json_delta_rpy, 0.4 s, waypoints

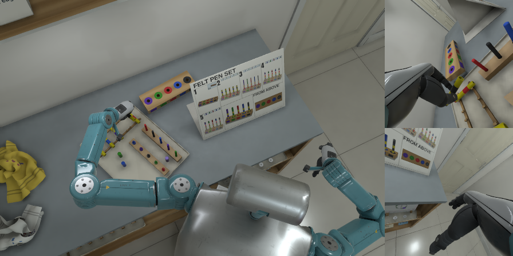R 463 -193 137, 0 0 -100, 100 0 0, 96, tips 15 -12 123, 21 106 124, 4 106 125. L 362 614 85, 15 18 -97, -96 27 -10, 2, tips 15 -34 124, 16 -58 126, 6 -44 68. Base. Camera -74 121 1384, 35 15 -93, 40 -92 0

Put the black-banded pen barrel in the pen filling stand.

{"right": {"position": {"x": 0.0, "y": 0.0, "z": 0.2}, "rotation": {"roll": -0.3, "pitch": 0.1, "yaw": 0.0}}, "left": {"position": {"x": 56.5, "y": -30.1, "z": 40.0}, "rotation": {"roll": -16.9, "pitch": 1.6, "yaw": 4.4}, "grip": 0.00, "thumb": {"thumb_x": 1.1, "thumb_y": -9.1, "thumb_z": -2.5}, "index": {"index_x": 1.3, "index_y": 9.9, "index_z": -3.2}, "middle": {"middle_x": 0.0, "middle_y": 0.0, "middle_z": -3.5}}, "base": {"forward": 0.1, "left": -0.1, "turn_left": 0.0}}
